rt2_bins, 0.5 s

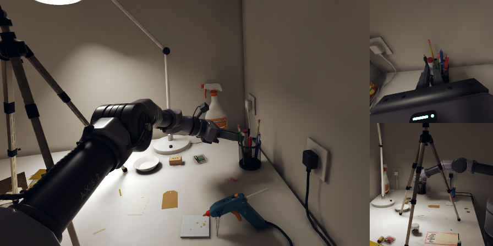R 778 185 116, 73 -53 -42, -58 -81 1, 12. Camera 111 -221 480, 66 67 -35, 67 -73 -12

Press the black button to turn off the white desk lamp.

0 121 134 133 128 129 128 227
